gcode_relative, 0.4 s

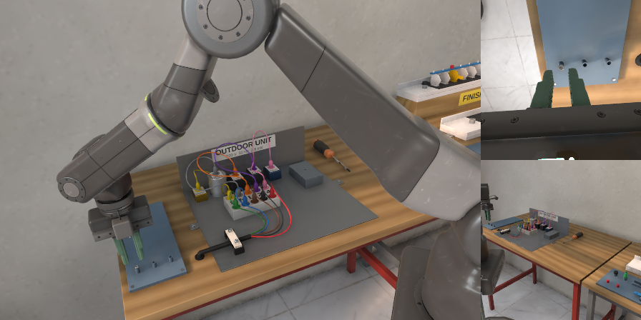R 666 99 837, 0 -1 -100, -67 -74 0, 20. Base. Camera 168 496 1333, 43 -78 -46, -89 -44 -10

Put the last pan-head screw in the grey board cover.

G91 G1 X0.2 Y-0.4 Z-2.6
